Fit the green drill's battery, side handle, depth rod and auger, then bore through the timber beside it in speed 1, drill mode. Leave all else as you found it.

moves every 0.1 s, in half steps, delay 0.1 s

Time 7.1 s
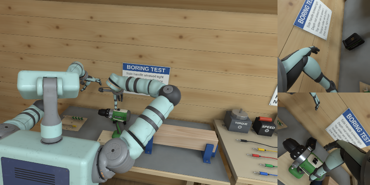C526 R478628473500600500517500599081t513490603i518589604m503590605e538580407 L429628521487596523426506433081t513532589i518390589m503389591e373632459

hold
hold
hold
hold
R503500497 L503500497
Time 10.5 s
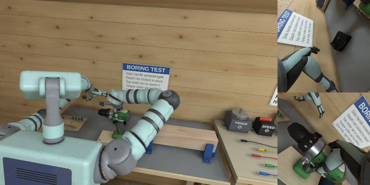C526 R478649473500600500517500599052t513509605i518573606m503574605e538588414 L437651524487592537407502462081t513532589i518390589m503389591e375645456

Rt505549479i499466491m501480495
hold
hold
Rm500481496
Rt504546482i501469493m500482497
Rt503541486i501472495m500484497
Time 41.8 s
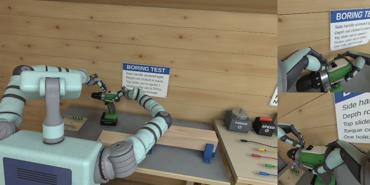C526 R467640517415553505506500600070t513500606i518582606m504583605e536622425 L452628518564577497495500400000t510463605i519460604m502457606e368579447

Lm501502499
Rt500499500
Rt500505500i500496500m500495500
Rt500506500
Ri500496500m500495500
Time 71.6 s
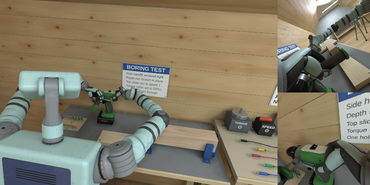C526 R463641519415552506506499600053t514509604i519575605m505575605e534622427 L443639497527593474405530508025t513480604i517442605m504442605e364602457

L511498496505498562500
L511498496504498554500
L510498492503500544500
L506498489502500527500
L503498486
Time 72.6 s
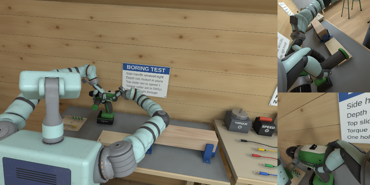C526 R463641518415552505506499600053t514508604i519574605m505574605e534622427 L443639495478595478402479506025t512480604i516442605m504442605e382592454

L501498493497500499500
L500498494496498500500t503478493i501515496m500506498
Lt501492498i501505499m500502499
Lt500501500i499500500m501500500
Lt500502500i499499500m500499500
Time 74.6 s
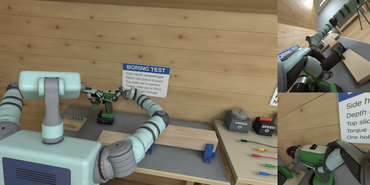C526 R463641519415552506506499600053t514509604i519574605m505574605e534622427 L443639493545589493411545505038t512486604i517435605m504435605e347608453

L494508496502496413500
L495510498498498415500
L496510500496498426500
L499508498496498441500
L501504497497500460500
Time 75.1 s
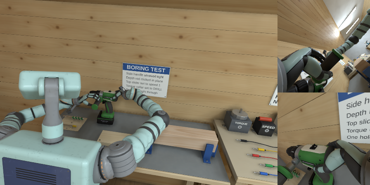C526 R463641519415552506506499600053t514509604i519574605m505574605e534622427 L442639493594534498466594505038t512486604i517435605m504435605e341649447

L504502499497500477500
L504500499498500490500
hold
hold
L504494499501502502500t500498500i500503500m500502500
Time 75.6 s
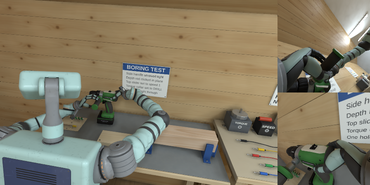C526 R463641519415552506506499600053t514509604i519574605m505574605e534622427 L442640493599514498486599503038t512486604i517435605m504435605e346660444

L503492501t500495500i500505500m500504500
L503494501500502504500i500505500m500504500
L504496499500502506500t500496500i500505500m500504500
Lt500502500i500505500m500504500
L502494495502500510500i500501500m500504500
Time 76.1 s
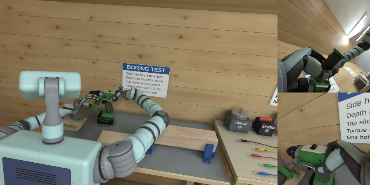C526 R463641519415552506506499600053t514509604i519574605m505574605e534622427 L442639494598517496483598503030t513483604i517440606m504440605e346657445

L507490495503500535500t500500501i500502499m500499500
L509488496506500564500t501486498i500508498m500502500
L511486496508500590500t502474493i500517495m500507498
L513484495509498604500t503467487i499522492m500510496
L513484495511498608500
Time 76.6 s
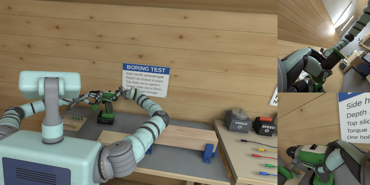C526 R463641519415552506506499600053t514509604i519574605m505574605e534622427 L443639493575566497434575508025t513481604i518443605m504442605e341621452

L514486497511498608500t503468487i499524491m500511496
L516488498509496610500
L516492498509496610500
L519496499512498611500
Rt498535490m500484497 L518500497511498610500
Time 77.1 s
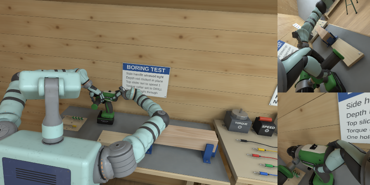C526 R463641519415552506506499600053t515509604i519575605m505574605e534622427 L443639494482598506402482509025t510480604i513444605m503443605e377583450

L517500495511498597500
L517500493508498579500t504475492i503519494m501508498
L512500491505500545500t502491498i501506498m500503499
L507498491503502518500t500501500i499500500m500500499
L500500494500502506500t500502500i499500499m500500499
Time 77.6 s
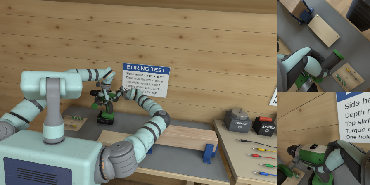C526 R465641519415552506507499600053t515509604i518575605m505574605e534621427 L444638494424564511436423504026t510480604i514442605m503441605e410586443

L500502494500500504500t500503500i499500499m500500499
Rt496535490 Lt500503500i499500499m500500499
L502500495499502498500t500507500i499497500m500496500
R504502494 L499498496496502469500t501505500i501495500m500495500e441488526
L492496497494502436500t502503500i502495500m501497500
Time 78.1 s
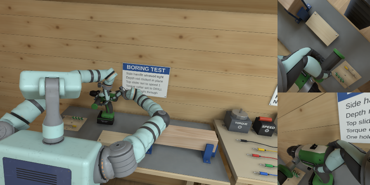C526 R464641518415552506506499600053t514509604i518575605m505574605e534622427 L444638494424564511436423504036t510486604i513438605m502437605e405585444

L486494497491502407500t502500500i503498500
L483492496489502390500i503500500m501501500
L483492496488502384500t501499500
L485496495488502382500
L488498496488502384500
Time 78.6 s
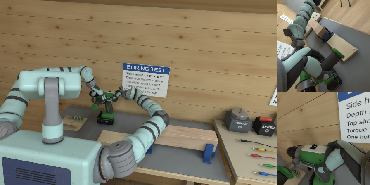C526 R463641519415552506506499600053t514509604i519575605m505574605e534622427 L443638493506600505401506509039t512486604i517435605m504435605e355597453

L488502498488502384500i501500500
L489508500488502384500
L490510502489500386500
L491512504489498397500
L494512502492498415500
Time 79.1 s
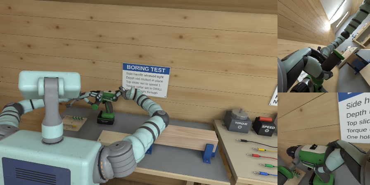C526 R463641519415552506506499600053t514509604i519575605m505574605e534622427 L442639493590544496456590506038t512486604i518435605m504436605e343649447

L498506501495498448500
hold
hold
hold
Lt500498500i500502500m500502500
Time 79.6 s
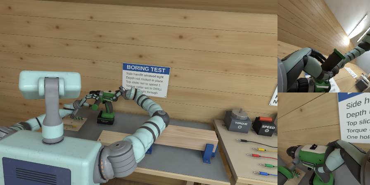C526 R463641519415552506506499600053t514509604i519575605m505574605e534622427 L442639494599514496486599503038t512486604i518435605m504436605e348660444

L503498497501500502500t500495500i500504500m500504500
L503496497501500504500m500504500
L503496497500500504500t500496500i500504500m500504500
L503496497500500504500t500501500i500503500m500504500
L503494497502500510500i500503500m500502500
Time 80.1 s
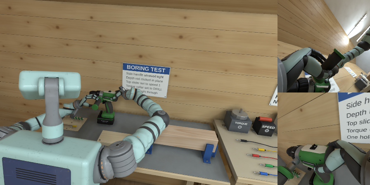C526 R463641519415552506506499600053t514509604i519575605m505574605e534622427 L442639494599517496484599503030t513482604i518440605m504440605e347659445

L507490495503500535500i500503500m500499500
L509488496506500564500i500503500
L511486496508500590500t501493499m500502500
L513484495509500604500t502480495i499510497m500507498
L512484497511498608500t503469489i499517494m500511496
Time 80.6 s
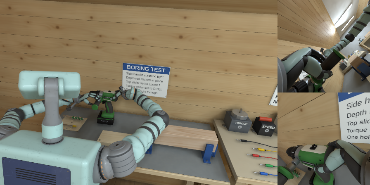C526 R463641519415552506506499600053t513509604i519575605m505574605e534622427 L443639493575566497435575507028t513483604i518442605m504441605e341623452

L512484497511498610500t503469488i499519493m500510496
L514486497511498610500t503469488i500520493m500511496
L516490498511496610500
L518492497512496611500
L517496495511498610500m501512496
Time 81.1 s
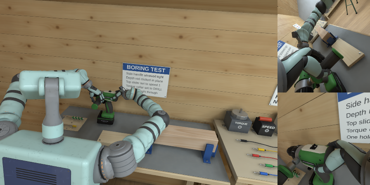C526 R464641519415552506506499600053t514509604i519575605m505575605e534622427 L443639494493600505401493509024t513479604i518443605m503442605e365588452

L517498495511498597500
L516500491508500579500t503477493i498516495m500510497
L512498491503500546500t501492498i499506499m499504499
L507498491501502519500t500501500i500500499m499500500
L501500493500502506500t500502500i501500500m500500499
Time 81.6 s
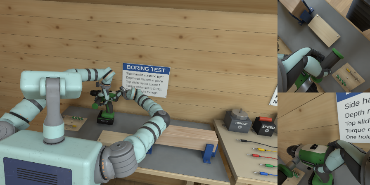C526 R465641519415552506507499600053t514509604i518575605m505574605e534621427 L444638494424564510436423504025t513479604i518441606m504440606e409586443

L500500494500502504500t500502500i500500499m500500499
L501502493t500503500i500500499m500500499
L502500495499500498500t500506500i500496500m500496499
L499498496496500469500i499495500m500495499
L492496497493502434500
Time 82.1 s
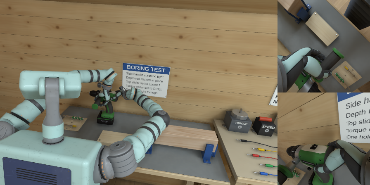C526 R464641518415552506506499600053t514509604i519575605m505574605e534622427 L444638494424564511436424504035t512484604i519437605m504436605e405585444

L486494497491504407500i499499500m500500501
L483492496489502390500i499501500
L483492496488502384500
L486494497488502384500
L488498496488502384500
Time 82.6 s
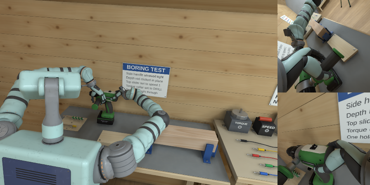C526 R463641519415552506506499600053t514509604i519575605m505574605e534622427 L443638493507600504401507510039t512486604i518435605m504435606e355596453

L488504498488502384500
L489508500488500384500
L490510502489500386500
L490510502489500397500
L494510502492498415500
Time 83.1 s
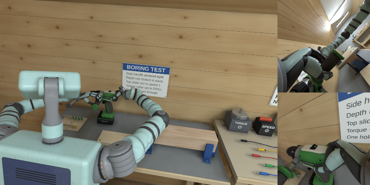C526 R463641519415552506506499600053t514509604i519575605m505574605e534622427 L442639493590544495457590506038t512487604i517435605m504435606e343649448

L498506501495498448500
L501502497
hold
hold
L502498499501498502500t500498500i500502500m500504499
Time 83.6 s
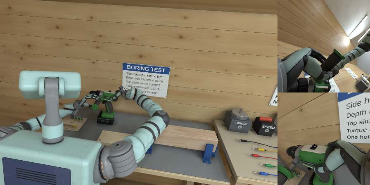C526 R463641519415552506506499600053t513509604i519575605m505574605e534622427 L442639493599514495487599503038t512487604i517435605m504435606e348660444

L504496499501498504500t500495500i500504500m500506499
L505496496500500504500i500504500
L503496497500500504500i500504500m500505500
L503496497502500506500t500497500i500504500m500502500
L503494497502500510500t500502500i500504500m500499500
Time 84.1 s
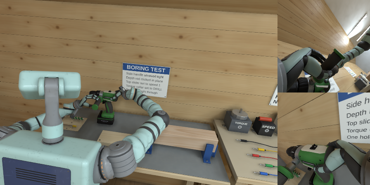C526 R463641519415552506506499600053t513509604i519575605m505575605e534622427 L442639494598517496483599503030t512483604i517440605m504441605e347659445

L505490496503500535500t501500500i500499500m500501500
L509488496504500565500t501487498i500506499m500505499
L513486495508500590500t502475493i500515495m500509497
L513484495509500604500t503468488i500520493m500511496
L511486496511498608500m500511496
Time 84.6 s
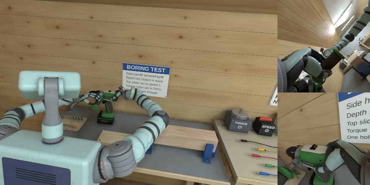C526 R463641519415552505506499600053t513509604i519575605m505575605e534622427 L443639493575566497434575508025t513481604i518443605m504442605e341622452

L514486497511498608500t503469488i499520493m500512496
L516490498509498610500
L518494497510498612500
L518496497512498611500
L520500496511498608500
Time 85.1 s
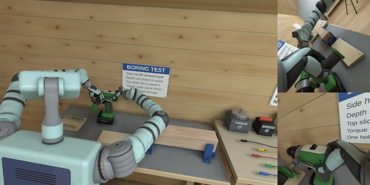C526 R463641519415552506506499600053t514509604i519575605m505575605e534622427 L443639494482598506402481509025t513480604i518443605m503442605e376584450

L519502493509498598500
L516502491508498579500t502476492i499516495m501510497
L511500489506500547500t501492498i500506499m500504499
L504500490501502519500t501501500i500499500m499500500
L499500492499502507500t501502500i500499500m500499500
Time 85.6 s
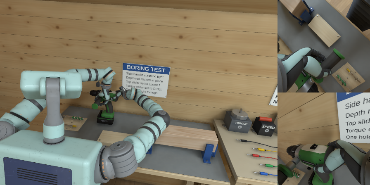C526 R464641519415552506507499600053t514509604i519575605m505574605e534621427 L444638494423563511437423504026t512480604i518442605m503441606e410586443

L498500494500500504500t500502500i500499500m500499500
L500500496501500504500t500502500i500499500m500498500
L500500496499500498500t500506500i500495500m500495499
L496496495496502469500t500505500i500494499
L490494497494502436500t500503500i500496500m500498500
